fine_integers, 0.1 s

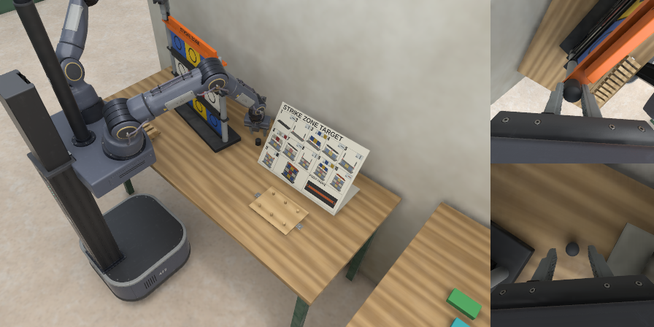R 612 -329 75, 25 14 -96, 50 -87 0, 50. L 579 223 464, 1 0 -100, -87 -50 0, 26. Base. Camera -329 -1174 1227, 48 48 -73, 70 -71 -1
61246,-32916,7490,-29378,-7801,-4358,4979,57889,22255,46384,-27196,15695,-78,2649,0,0,0

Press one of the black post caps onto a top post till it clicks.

61299,-32921,7473,-29376,-7799,-4343,4979,57931,22272,44937,-27233,15728,26,1222,7,-25,-2
